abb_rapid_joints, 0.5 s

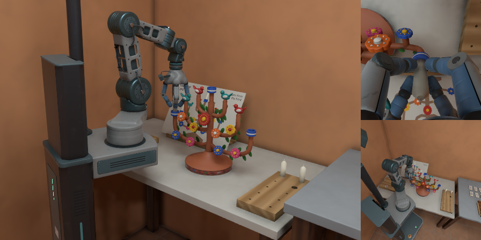R joints -53 43 -17 134 0 63 -53, 385 174 247, 0 0 -100, 44 90 0, 25, tips 0 -21 157, 22 0 158, 0 23 158, -22 0 157. Torso joints 575. Base. Camera -502 -1307 712, 50 81 -30, 85 -52 2
MoveAbsJ [-53.1,42.6,-16.8,134.2,0.2,62.8,-53.3], vmax, fine, tool0;
g_MoveTo 24.7;
Set_thumb [0.0,-21.0,157.2];
Set_index [21.8,0.0,157.6];
Set_middle [0.0,22.7,157.7];
Set_ring [-21.6,0.0,156.7];
Set_torso [574.7];
Set_base [0.0,0.0,0.0];

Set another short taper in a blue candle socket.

MoveAbsJ [-54.2,44.3,-19.3,126.6,0.2,72.8,-53.9], vmax, fine, tool0;
g_MoveTo 33.1;
Set_thumb [0.0,-26.1,157.5];
Set_index [26.3,0.0,157.6];
Set_middle [0.0,26.0,157.7];
Set_ring [-26.3,0.0,157.4];
Set_base [0.1,0.0,0.0];
